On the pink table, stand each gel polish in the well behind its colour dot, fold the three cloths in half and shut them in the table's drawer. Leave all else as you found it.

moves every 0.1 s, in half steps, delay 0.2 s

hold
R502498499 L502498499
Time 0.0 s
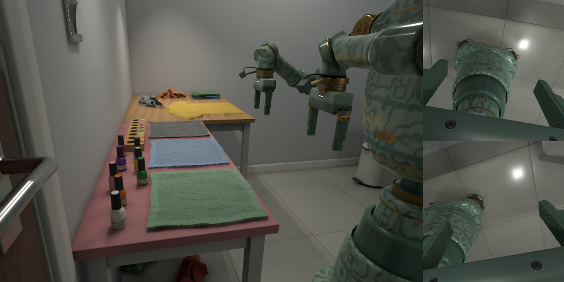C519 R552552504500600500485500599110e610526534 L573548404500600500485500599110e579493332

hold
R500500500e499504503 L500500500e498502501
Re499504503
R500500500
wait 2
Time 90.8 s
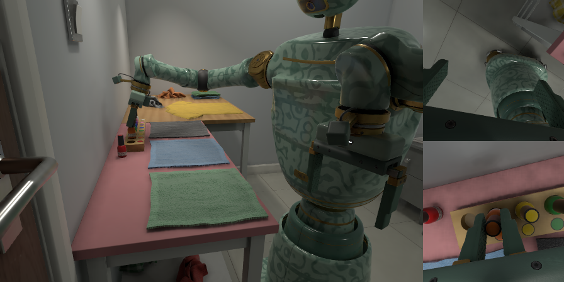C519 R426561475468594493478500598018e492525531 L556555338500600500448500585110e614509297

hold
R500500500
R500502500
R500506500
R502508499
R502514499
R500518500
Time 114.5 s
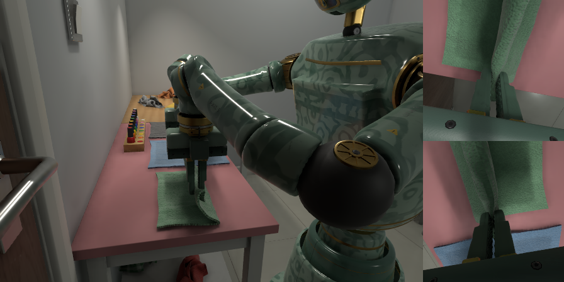C519 R483565409500600500402500479005e497532477 L492564362499600500598501520008e536531309

R470532495 L471532492
R474532495 L474534495
R481526497 L481528497
R488520496 L488518496
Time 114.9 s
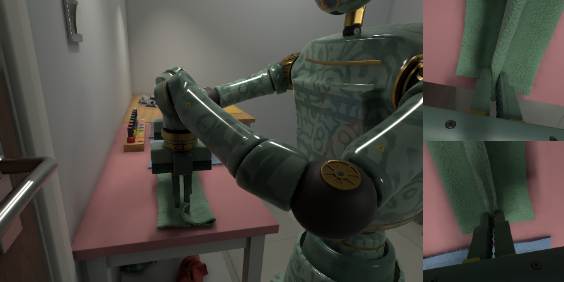C519 R477571408500600500402500479005e498537475 L486570361499600500598501520008e536535312

R493508498 L495508498
hold
R501500502
hold
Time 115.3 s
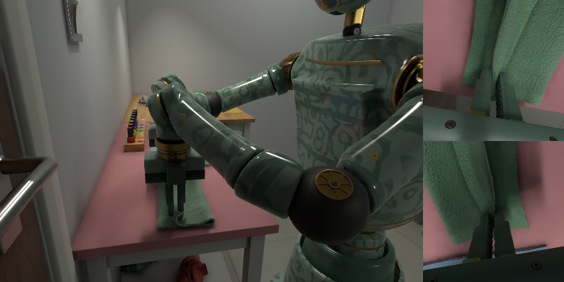C519 R474575407499600500402499479005e499540473 L483574360499600500598501520008e536539314

L502500499
R503508501 L503508501
R503514501500500500513 L503516501500500500509
R497512499 L497512499
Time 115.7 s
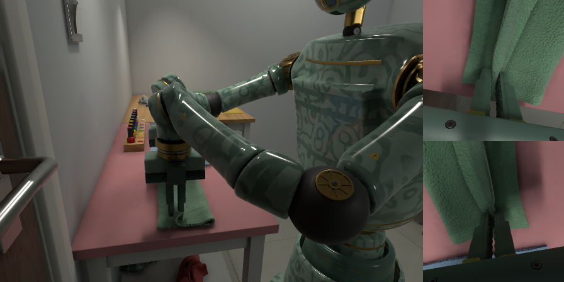C519 R475576407499600500402499479005e500541473 L483575360499600500598501520008e536539314

R491506499500500500523e505512491 L491504499500500500511
R486502497 L486500497
R483500496500500500497 L483502496e495506515
R476500494 L476502494e492506518
